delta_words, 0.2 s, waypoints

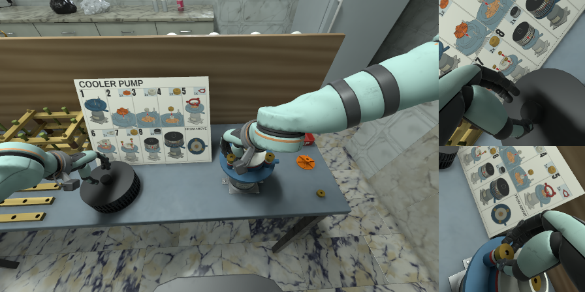R 35 372 282, 0 100 0, -56 0 83, 16, tips 12 25 104, 20 55 105, 5 53 105. L -345 448 277, 0 100 0, -13 0 -99, 36, tips 13 -15 104, 20 -63 105, 5 -63 105. Base. Head -2 41. Camera 551, 0 76 65, 100 -1 0

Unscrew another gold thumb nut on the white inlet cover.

R left 1 down 1 cw 18 open 1t500499500i500501500m500501500 L left 1t500500500i500499500m500500500 B500500500
